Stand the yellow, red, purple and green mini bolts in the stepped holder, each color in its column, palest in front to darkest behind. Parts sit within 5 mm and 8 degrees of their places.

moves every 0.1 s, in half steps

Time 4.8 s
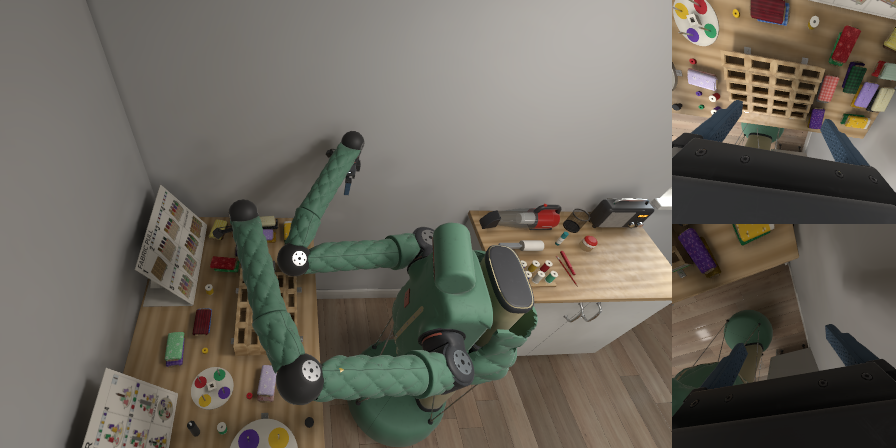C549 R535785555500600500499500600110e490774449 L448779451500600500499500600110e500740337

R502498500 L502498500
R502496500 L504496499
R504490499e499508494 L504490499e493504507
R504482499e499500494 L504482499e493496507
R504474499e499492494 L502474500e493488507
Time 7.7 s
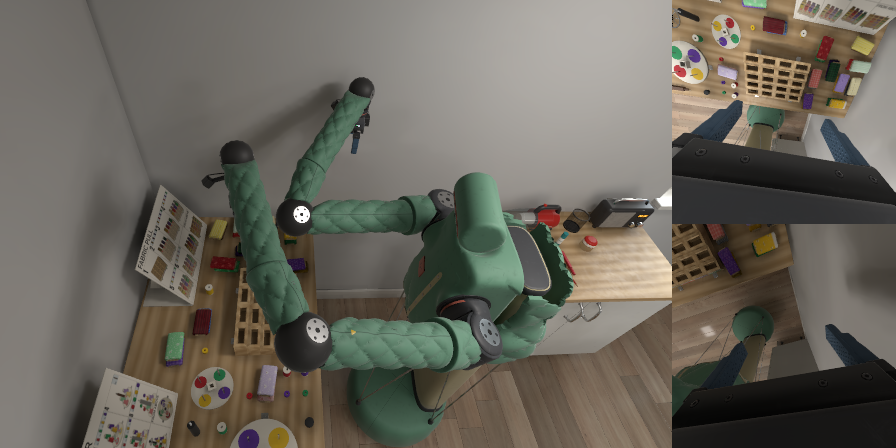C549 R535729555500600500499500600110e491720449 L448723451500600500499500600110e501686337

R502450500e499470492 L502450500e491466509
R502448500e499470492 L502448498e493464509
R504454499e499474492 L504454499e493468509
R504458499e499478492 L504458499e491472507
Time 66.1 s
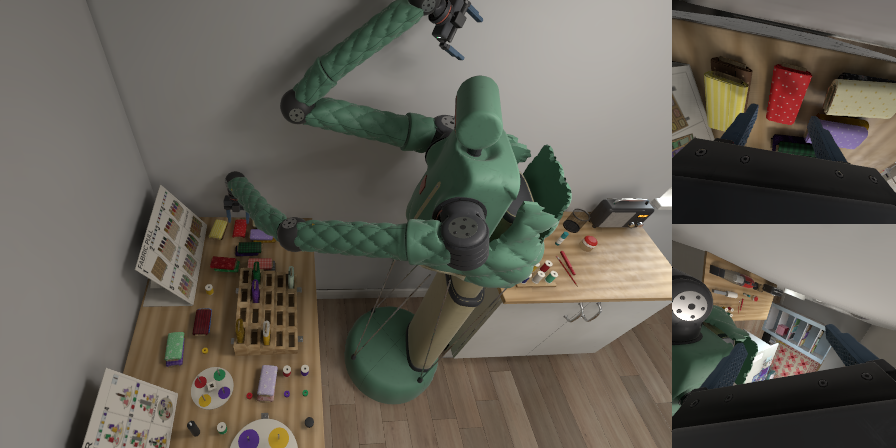C549 R613625557584552516535426558110e486687544 L419850549501598481600500501070e490756460

L505510495
L505526493
L505540493
L505542493500498502500
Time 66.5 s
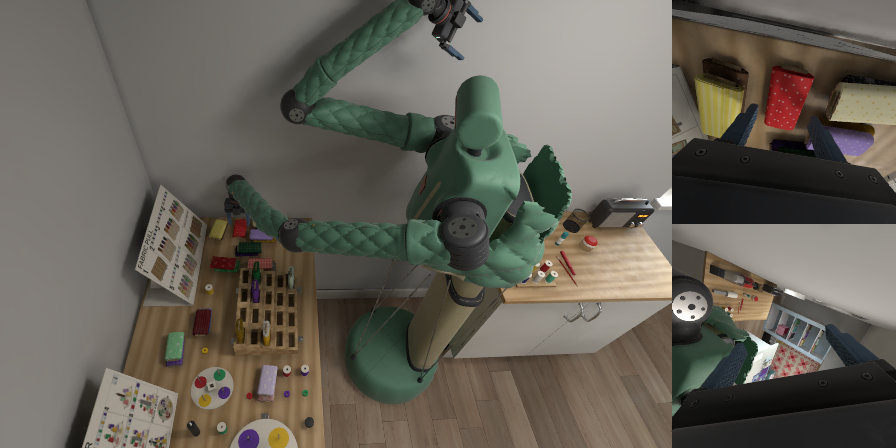C549 R613625557584552516535426558110e486687544 L420855548501598481600500501070e491759462

L505540495
L505534495
L503518497
L503508495500500500460
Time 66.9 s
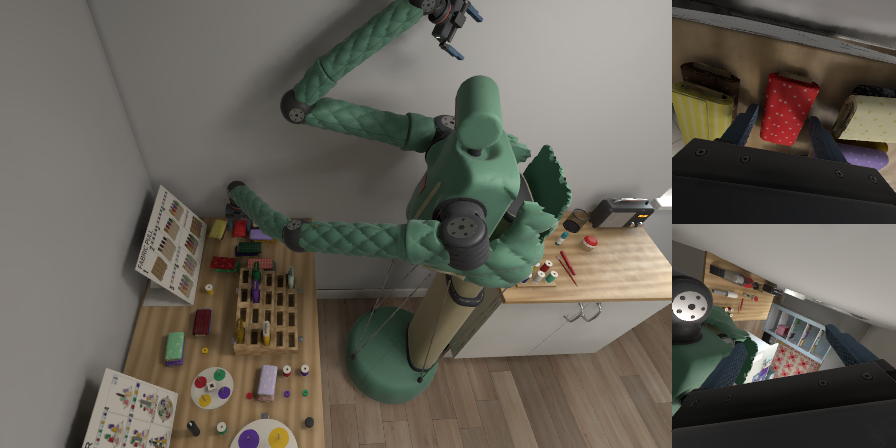C549 R613625557584552516535426558110e486687544 L420863548500598481600500502070e494763465

L503500497500500500460
L503498497500500500460
L503496497500500500460
L503494497500500500490
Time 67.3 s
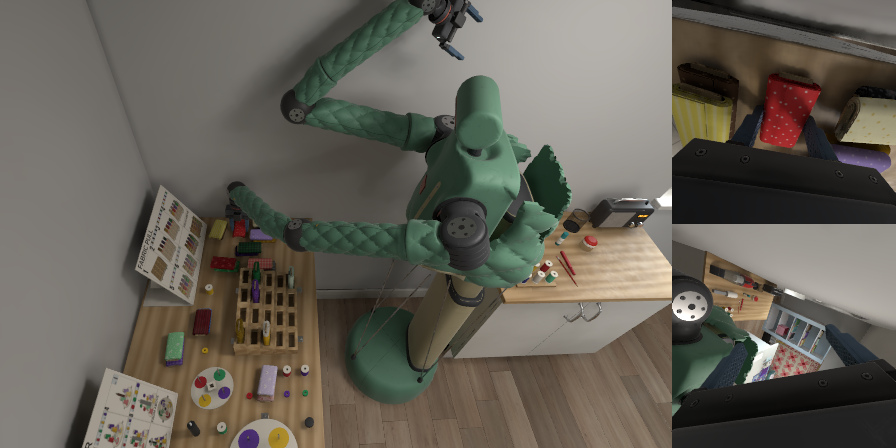C549 R613625557584552516535426558110e486687544 L420864548501598481600500502055e495763466

L503488497500500500490
L505476497500500500490
L511450494e488478492
L519424485500500502500e473466459
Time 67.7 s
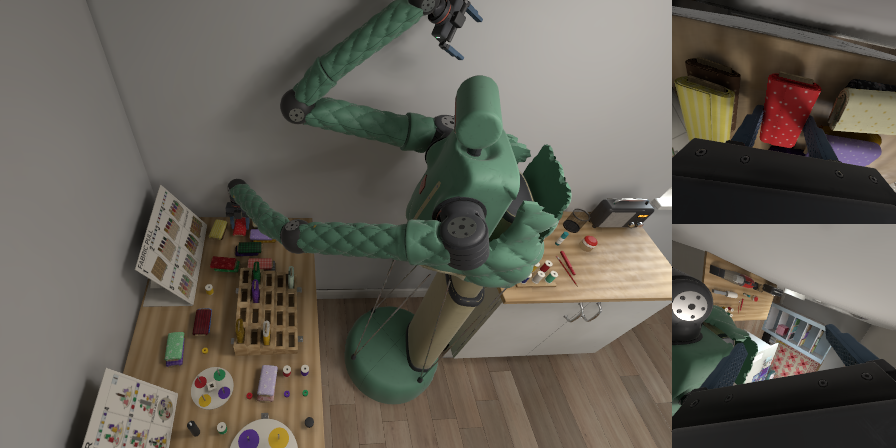C549 R613625558584552516535426558110e486687544 L421858547500598481600500502055e492761462

L529406473503496503500e465462424
L544406466508492507500e464470403
L548416459513486513500
L548430457518480518500
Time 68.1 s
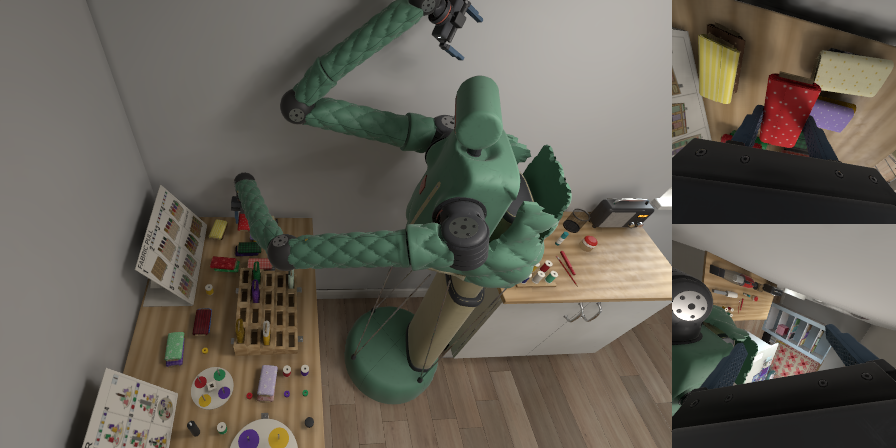C549 R613625557584552516535426558110e486687544 L429841540493599487599508509055e484753439

L551440452524476523500
L552446450526472527500
L556450438530468532500
L558456430532466534500
